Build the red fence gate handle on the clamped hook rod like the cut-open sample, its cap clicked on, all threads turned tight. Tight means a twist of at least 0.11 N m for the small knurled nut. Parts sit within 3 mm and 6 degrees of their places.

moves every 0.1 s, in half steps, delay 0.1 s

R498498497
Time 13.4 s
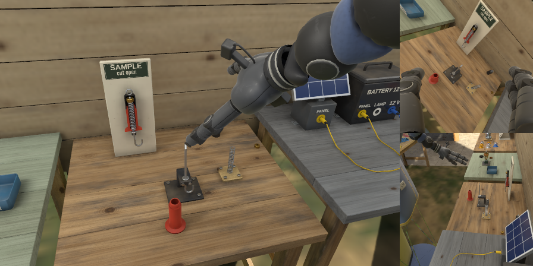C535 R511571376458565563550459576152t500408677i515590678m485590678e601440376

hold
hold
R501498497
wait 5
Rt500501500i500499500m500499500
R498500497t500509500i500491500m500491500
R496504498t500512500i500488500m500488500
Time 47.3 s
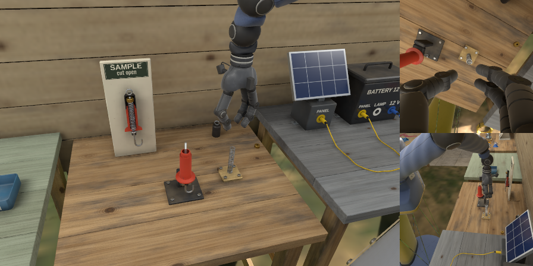C535 R529622435500600499573501569032t500472677i515527678m485527679e628488435

R503556498503478501500
R501538497503490501500
R500522496
R499510498500500500500
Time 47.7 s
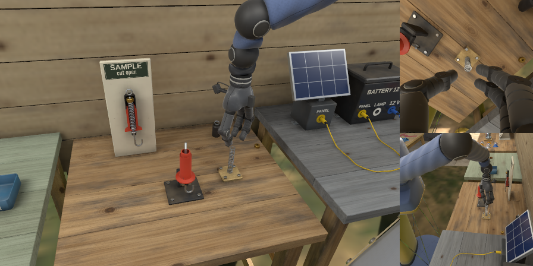C535 R529633435500600500561500579032t500472677i515527678m485527679e626494438

hold
hold
hold
hold
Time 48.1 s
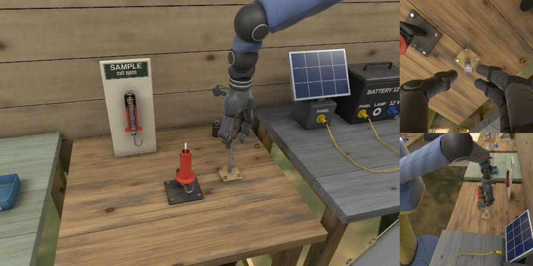C535 R529634435500600500561500579032t500472677i515527678m485527679e626495438

hold
R498496497
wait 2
R498508497t500502500i500498500m500497500
R499520498m500497499
R499530498t500505499i500496499m500495499
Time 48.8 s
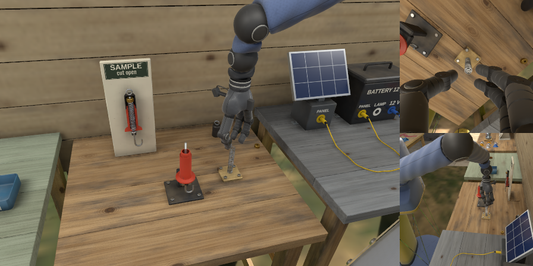C535 R529636435500600500562500579029t500474677i515525678m485525678e625496439

R499532498t500501500i500499500m500498500
R499528498t500503499i500497499m500497499
R501518497t500501500i500498500m500499500
R501508497t500502500m500498500
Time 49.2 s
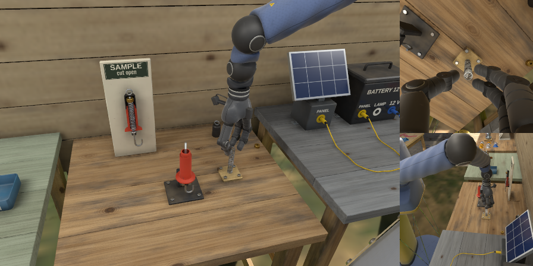C535 R529642435500600500561500579023t500477676i515523678m485522678e624500441

Rt500504499i500497499m500496499
R498498497t500501500i500499500m500499500
Rt500502501i500497501m500497501
Rt500503501i500497501m500497501
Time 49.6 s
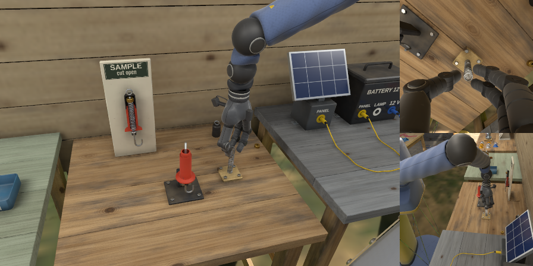C535 R529643435500600500562500579019t500479676i515521677m485520678e624501441

Ri500496500m500495500
Rt500505500i500494500m500494500
Rt500505500i500495500m500495500
Rt500505500i500495500m500495500
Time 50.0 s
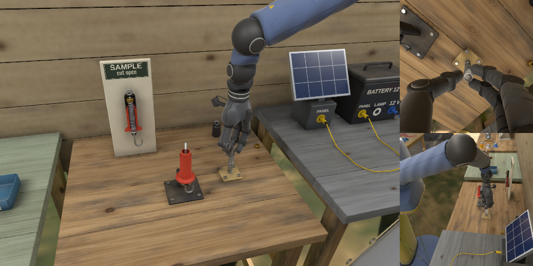C535 R529643435500600500562500579008t500484677i515515678m485514678e624501441

Rt500499500i500499500m500494500
Rt500502499i500497499m500498499
Rt500506497i500495498m500497498
Rt500507497
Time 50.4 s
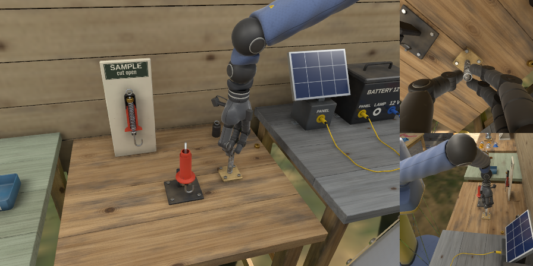C535 R529643435500600500562500579006t500484677i515514678m485512678e624501441

hold
Rm500496498
hold
hold
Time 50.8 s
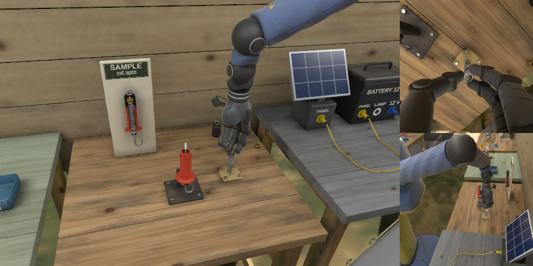C535 R529643435500600500562500579005t500485676i515514678m485512678e624501441

R499482498
R499464498e506478490
R499436498
R497414495
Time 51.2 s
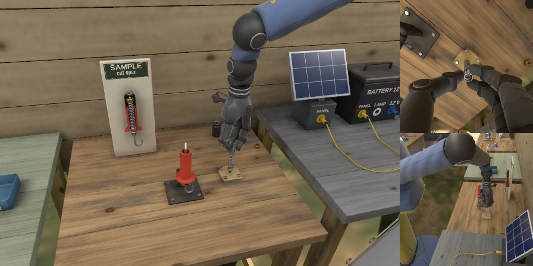C535 R529636435500600500562500579005t500485676i515514678m485512678e625496439

R490404487
R478404478t500506498i500495498
R460408463499498498500t500507498m500495498e476448470
R446414453i500494498e458448469
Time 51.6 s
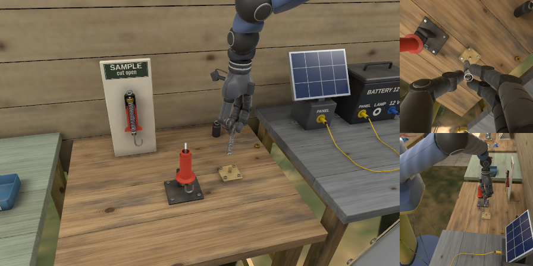C535 R526619433499600500561500579005t500486676i515513678m485512678e627488435

R437420444m500494498
R433424442
R432428440t500507497
R429432439
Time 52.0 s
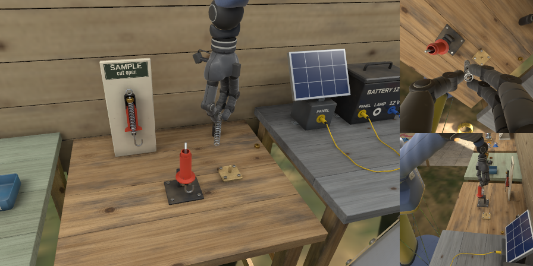C535 R512600420500600500561500579004t500486676i515513678m485512678e615475426

R432438440e443466471
R437444444500498500500e448470470
R451458457e462480478
R469476472
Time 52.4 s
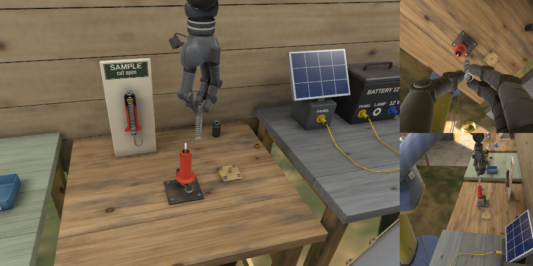C535 R499589409501600500560500580004t500486676i515513678m485512678e604469420

R486488488
hold
hold
R486502496
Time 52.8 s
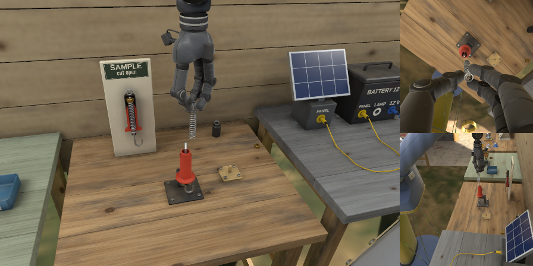C535 R497588407500600500560500580004t500486676i515513678m485512678e603468419

R475510496503500498500
R475520496
R481528495503500498500
R492536498
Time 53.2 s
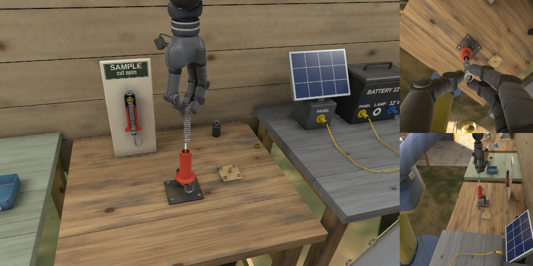C535 R493591407502600501560498580004t500486676i515513678m485512678e597469418

R499538498502500499500
R501532497
R500524496
R498518497
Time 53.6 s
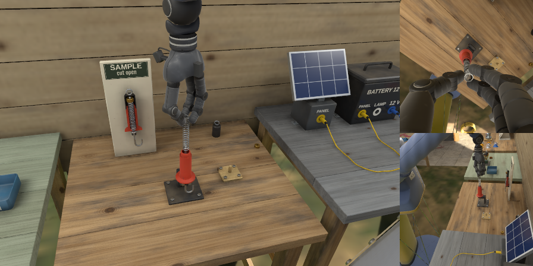C535 R493599407502600502560497580004t500486676i515513678m485512678e593473421

R498518497
R498532497e490516511
R501548497
R501562497
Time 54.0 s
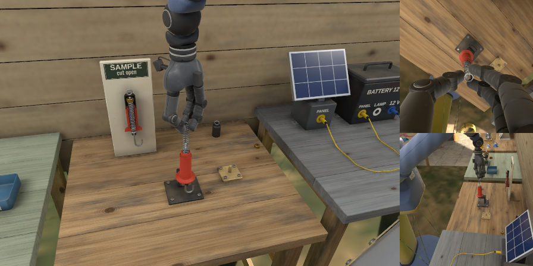C535 R493606407502600502560497580004t500486676i515513678m485512678e591477423

R499568498
R499558498
R499544498
R500528496
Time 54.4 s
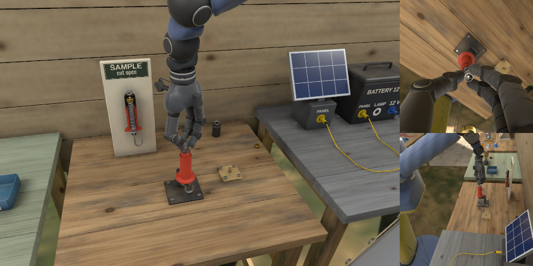C535 R493619407502600502560497580004t500486676i515513678m485512678e587484427

R500518496
hold
R499502498
hold
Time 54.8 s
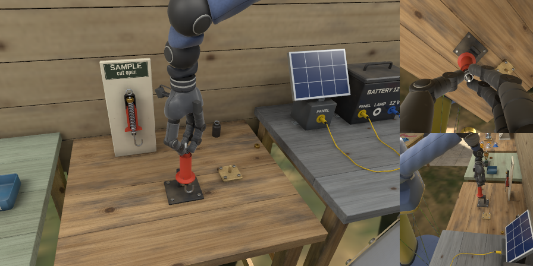C535 R493622407502600502560497580004t500486676i515513678m485512678e587486428

hold
R499498498
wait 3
Rt500506498i500495498m500495498
Rt500502499i500498499m500498499
Rt500499500i500501500m500501500
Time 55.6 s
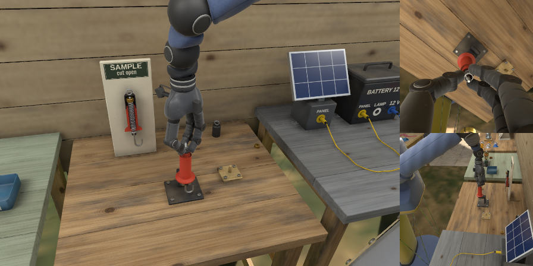C535 R493621407502600502560497580004t500486676i515513678m485512678e587486428

Rt500498500i500502500m500502500
Rt500497500i500503500m500503500
Rt500496500i500504500m500504500
Rt500494500i500508500m500509500
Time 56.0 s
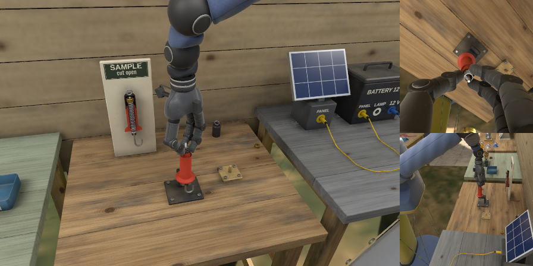C535 R493622407502600502560497580010t500483676i515515678m485514678e587486428

Ri500508500m500510500
Ri500505500m500507500
Ri500501500m500502500
Rt500499500m500499500
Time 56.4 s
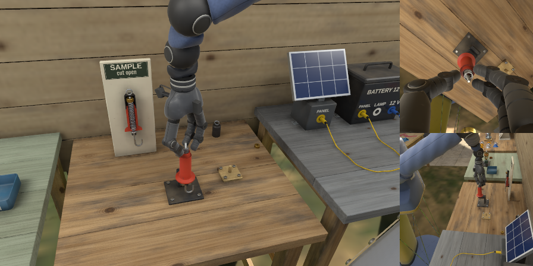C535 R493622407502600502560497580023t500478676i515523678m485523678e587486428

Ri500499500
Rt500496500i500502500m500502500
R501488497t500496500i500503500m500503500
R501474497i500503500
R506450503
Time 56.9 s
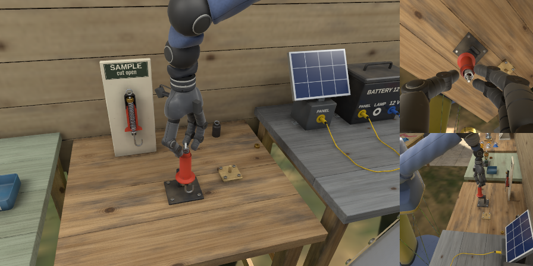C535 R493620407502600502560497580028t500474677i515524678m485524678e588485427

R514428512
R530428527
R543446542500498500500
R561474559e571490507
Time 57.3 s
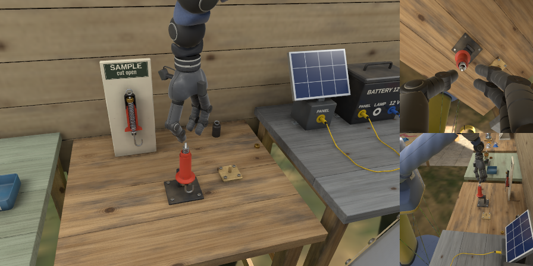C535 R497607412502600502560497580030t500473677i515525678m485525678e599478426

R569498570e575502514
R573520573500498500500e573518522
R572536571e568528525
R571546569500498500500e564534525
